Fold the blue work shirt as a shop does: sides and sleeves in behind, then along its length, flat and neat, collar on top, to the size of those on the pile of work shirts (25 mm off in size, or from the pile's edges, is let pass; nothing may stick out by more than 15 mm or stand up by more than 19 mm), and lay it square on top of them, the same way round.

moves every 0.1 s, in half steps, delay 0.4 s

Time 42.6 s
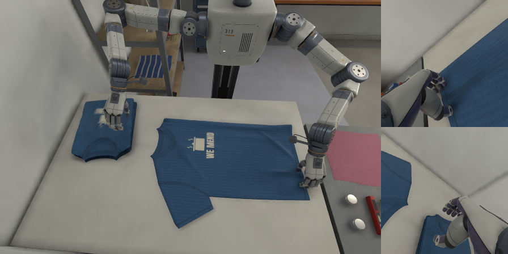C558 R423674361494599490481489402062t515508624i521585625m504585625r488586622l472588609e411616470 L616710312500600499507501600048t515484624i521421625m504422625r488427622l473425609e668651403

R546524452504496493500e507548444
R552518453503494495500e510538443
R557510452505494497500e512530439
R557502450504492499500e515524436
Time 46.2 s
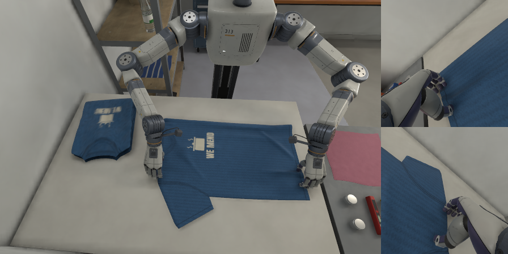C558 R462709322500600500493500400062t515508624i521585625m504585625r488586622l472588609e427647421 L616710312500600499507501600048t515485624i521421625m504422624r488427622l473425609e668651403

R500504498
R500506498
R500508500
R500508500
R500508500
R500508500
R500510500
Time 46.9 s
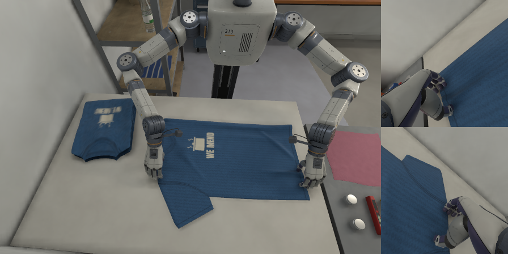C558 R462710322500600500493500400062t515508624i521585625m504585625r488586622l472588609e427648421 L616710312500600499507501600048t515485624i521421625m504422625r488427622l473425609e668651403

Rt500501500
Rm500501500
hold
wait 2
Rt500501501
